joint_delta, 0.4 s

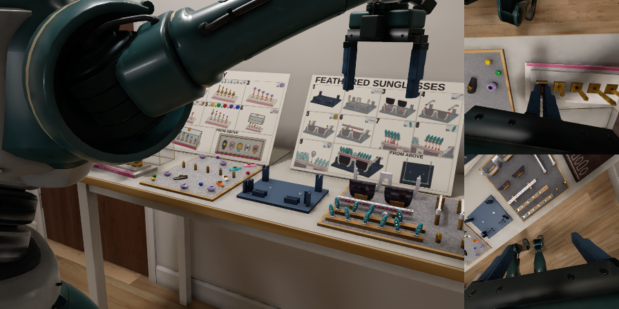R joints 125 44 -110 85 -66 98 -141, 489 -257 297, 0 0 -100, 0 -100 0, 110. L joints 85 88 -100 124 -98 78 45, 325 380 47, 0 0 -100, -14 99 0, 7. Torso joints 331. Base. Camera -120 -647 376, 58 76 -28, 79 -61 1

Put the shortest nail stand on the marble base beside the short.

R500499500499500500500500 L487494492492489482501493 B500500500
